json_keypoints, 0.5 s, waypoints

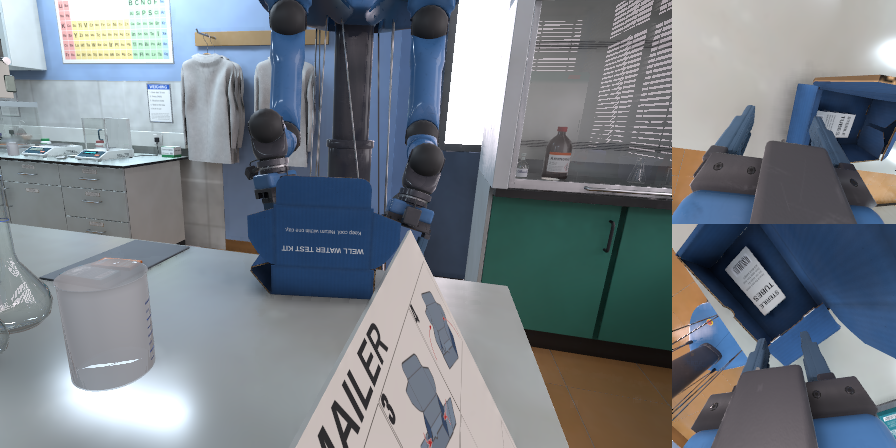R 545 -189 924, 12 18 -98, 83 -56 0, 46. L 599 53 874, 23 -29 -93, -9 -96 27, 80. Base. Camera 1396 -112 1167, -96 4 -26, 4 100 3
{"right": {"points": [530.6, -210.4, 1040.9, 517.4, -170.2, 923.8, 572.1, -207.6, 923.6]}, "left": {"points": [571.2, 87.4, 985.1, 594.2, 5.1, 887.2, 603.1, 100.4, 859.9]}, "base": [0.0, 0.0, 0.000]}

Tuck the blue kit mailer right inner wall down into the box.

{"right": {"points": [508.4, -300.9, 1023.8, 522.3, -224.6, 926.4, 554.4, -280.1, 910.0]}, "left": {"points": [570.9, 86.4, 969.0, 594.1, 4.0, 871.2, 603.1, 99.4, 843.8]}, "base": [-0.2, 0.2, 0.001]}
